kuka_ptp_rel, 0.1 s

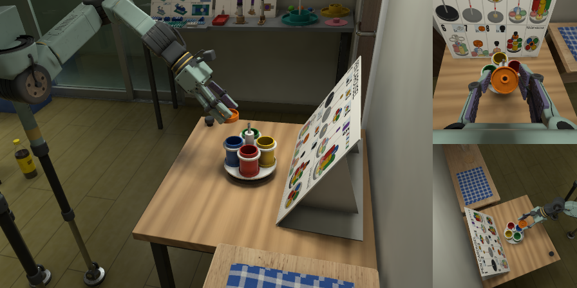R joints -70 108 85 125 105 48 -53, 771 -36 191, 66 -27 -70, -32 -95 6, 54. Torso joints 618. Camera 822 -896 662, -8 83 -56, 100 5 -7

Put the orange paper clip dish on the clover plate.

PTP_REL {A1 0.14, A2 0.17, A3 -0.18, A4 -0.31, A5 -0.46, A6 0.17, A7 0.21}
GRIP(44.8)
